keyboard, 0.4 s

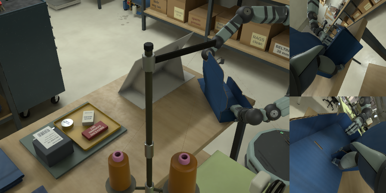R 353 974 1290, 3 100 -5, 18 -5 -98, 0, tips 14 35 103, 18 44 104, 3 44 104, -10 44 101. L 411 973 1080, -9 95 29, 22 31 -93, 10, tips 13 -29 103, 18 -50 104, 3 -53 104, -10 -54 102. Base. Camera 1808, -1 61 79, 100 1 0

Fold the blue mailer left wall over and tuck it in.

R> a1 s1 L> a1 r24 k3 l1 z3 thumb 0 3 0 index 0 -2 0 middle 0 -2 0 ring 0 -2 0
